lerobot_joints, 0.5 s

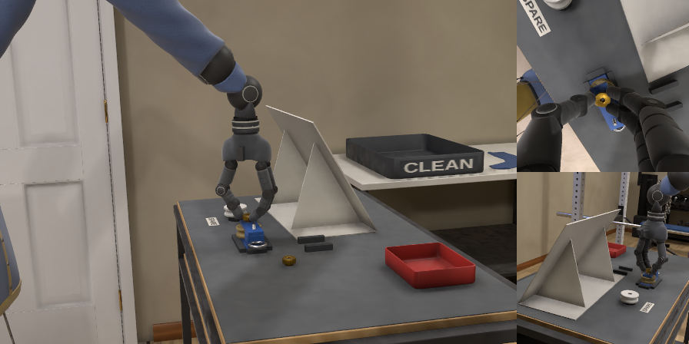R joints 149 -7 -145 103 -18 46 -143, 701 117 87, 0 0 -100, 96 -28 0, 17, tips 0 -24 176, 15 15 178, -15 16 178. Torso joints 461. Camera 721 -1333 464, 0 98 -20, 100 -1 -3
{"j1.pos": 148.7, "j2.pos": -7.3, "j3.pos": -144.8, "j4.pos": 102.8, "j5.pos": -17.9, "j6.pos": 45.9, "j7.pos": -142.5, "grip.pos": 11, "thumb_x.pos": 0.0, "thumb_y.pos": -23.7, "thumb_z.pos": 176.2, "index_x.pos": 15.2, "index_y.pos": 14.9, "index_z.pos": 178.3, "middle_x.pos": -15.2, "middle_y.pos": 15.9, "middle_z.pos": 177.9, "t1.pos": 460.5}

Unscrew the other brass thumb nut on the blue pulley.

{"j1.pos": 147.1, "j2.pos": -5.4, "j3.pos": -141.8, "j4.pos": 102.5, "j5.pos": -23.4, "j6.pos": 45.6, "j7.pos": -131.9, "grip.pos": 16, "thumb_x.pos": 0.0, "thumb_y.pos": -27.8, "thumb_z.pos": 176.4, "index_x.pos": 15.2, "index_y.pos": 19.4, "index_z.pos": 178.4, "middle_x.pos": -15.2, "middle_y.pos": 20.2, "middle_z.pos": 178.4, "t1.pos": 460.7}
